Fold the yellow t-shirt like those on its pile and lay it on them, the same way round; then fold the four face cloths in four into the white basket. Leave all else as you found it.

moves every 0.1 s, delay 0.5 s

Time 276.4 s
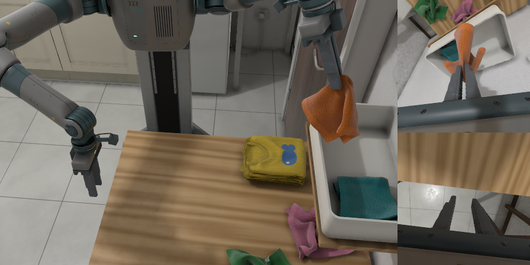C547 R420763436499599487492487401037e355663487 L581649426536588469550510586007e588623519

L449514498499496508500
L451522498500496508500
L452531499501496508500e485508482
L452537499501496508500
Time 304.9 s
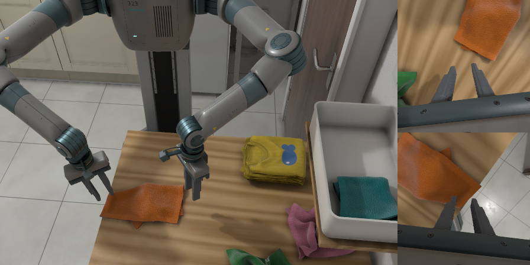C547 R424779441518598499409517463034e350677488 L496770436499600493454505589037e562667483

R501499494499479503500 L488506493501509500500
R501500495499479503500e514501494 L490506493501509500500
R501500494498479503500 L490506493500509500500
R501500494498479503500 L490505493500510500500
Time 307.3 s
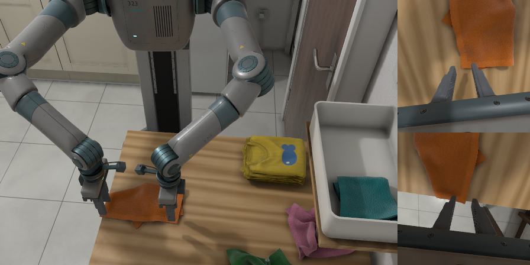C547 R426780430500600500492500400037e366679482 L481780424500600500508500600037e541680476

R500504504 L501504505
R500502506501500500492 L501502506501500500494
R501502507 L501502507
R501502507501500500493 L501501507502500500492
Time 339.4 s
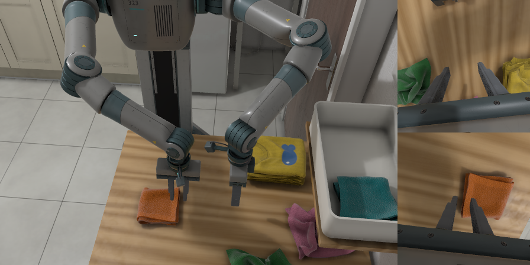C547 R485777437495600500400495505030e419680477 L531764432500600500508500600067e580664494

R489485501500487498500 L494499502500499499500
R480479500500482497500 L487500502500499498500
R472477501500480496503 L481500503
R463477500500480496500 L476501503500500498500
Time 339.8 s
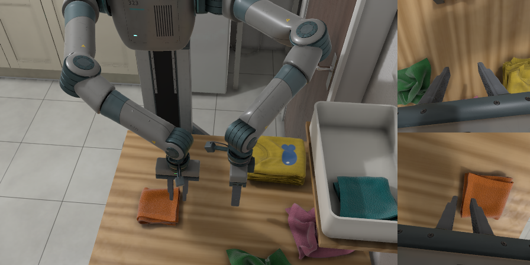C547 R485777437495600500400495505030e418680477 L531764432500600500508500600067e580664494

R457479501500480496500e450485500 L473502504500500498500
R455481501500480496500 L470503504500499498500
R454483501500480496500 L468503504500499498500
R455486501500479497500 L468502504500499498500
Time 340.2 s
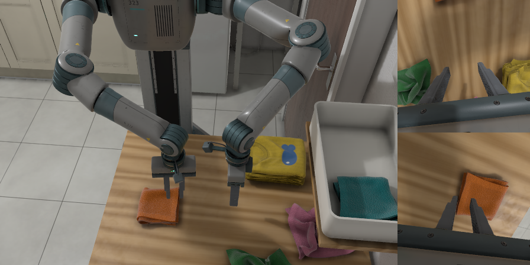C547 R481773437497600499400497491031e413678477 L529764432501600500507500600067e579664493

R458489501500479497500 L468503504e472500486
R462493502499479499500 L469504505500500498500e473502487
R465496502499479500500 L470504504499500498500e472502487
R468497502498479502500 L471504504499500498500e473504488
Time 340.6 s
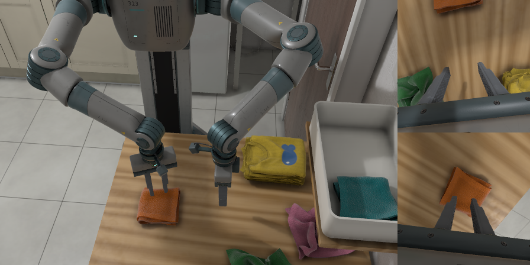C547 R468767437502600499405502469033e397673476 L520765432503600500507500600067e574664490

R469498501498479502503 L470504504499500498500e471503488
R469498501497479503500 L470505504500499498500
R470498501497479503500 L469506504500499498500
R470498502497479503500 L468506504500499497500
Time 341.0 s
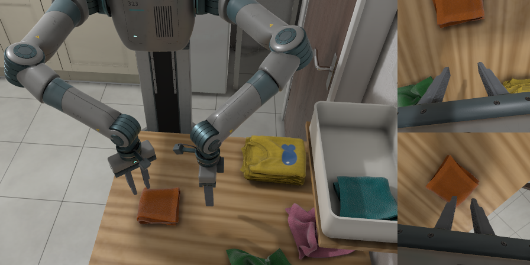C547 R455763436505600499415504447033e382671478 L510767433505600500506500600067e566664486

R471498502497479503500 L468507504
R472498502498479502500e481496507 L467507505499500497500
R473498501498479502500e482496507 L467508505
R474497502498479502500e482498507 L466508505499500498500
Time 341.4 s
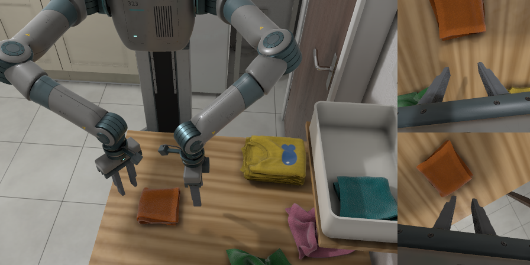C547 R445763436503600498430501429036e373670480 L500768434508600499506500600067e558664482

R474498502497479503500e482500507 L466509504500500498500
R475499502497479503500e481501508 L465509504500499498500
R476499502497479503500e482500508 L464510505500500498500
R477499502497479503500e483499508 L464510505499500498500
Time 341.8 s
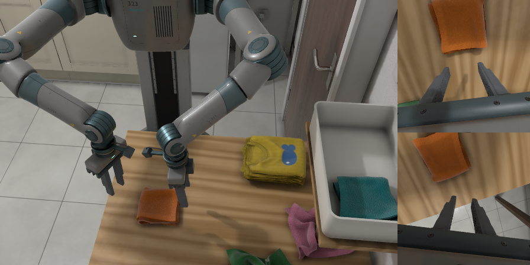C547 R435763437501600495449497414036e366669482 L490771435511599499505500600067e548666479

R479498502498480502500 L465510505499500498500
R485498502498486502500 L475507504
hold
R498499501
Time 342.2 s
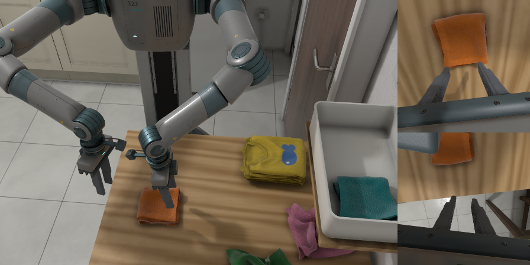C547 R427762437500600492471493405036e359668485 L478774436513599499505500600067e537669476

hold
R501499501500500500500
hold
R500499501 L500503502
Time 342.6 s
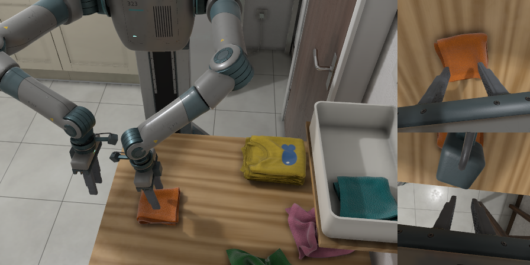C547 R420762437500599490491490401036e353667488 L468777437515599499505500600067e525672475

L500512503
L500519504e492513499
L500523504
L501522503
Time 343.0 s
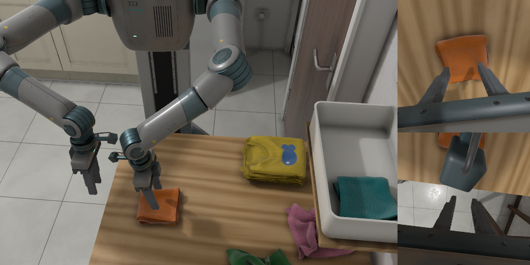C547 R420762437499599490492490401036e353667488 L468778437515599499505500600067e524673475

L500520503500500500500
L501517501
L501515501
L501512501
